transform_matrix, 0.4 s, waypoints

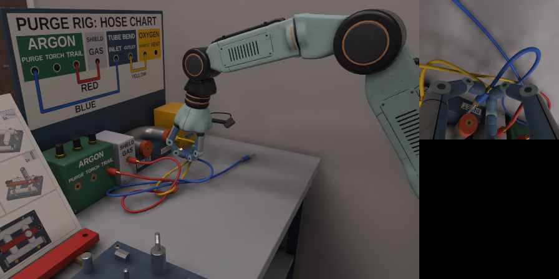R 565 -40 61, 18 0 -98, -1 100 0, 6, tips 0 -15 132, 3 6 132, -8 9 132. Base. Camera 142 628 419, 44 -82 -36, -88 -48 2
matrix: -0.984 -0.011 0.177 0.565 -0.012 1.000 -0.001 -0.040 -0.177 -0.003 -0.984 0.061; gripper: 0.006; thumb: 0.000 -0.015 0.132; index: 0.003 0.006 0.132; middle: -0.008 0.009 0.132
base: 0.000 0.000 0.000

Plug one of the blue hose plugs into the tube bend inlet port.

matrix: -0.967 -0.104 0.232 0.612 -0.102 0.995 0.023 -0.025 -0.234 -0.001 -0.972 0.041; gripper: 0.015; thumb: 0.000 0.006 0.116; index: -0.020 -0.012 0.103; middle: 0.015 -0.009 0.105
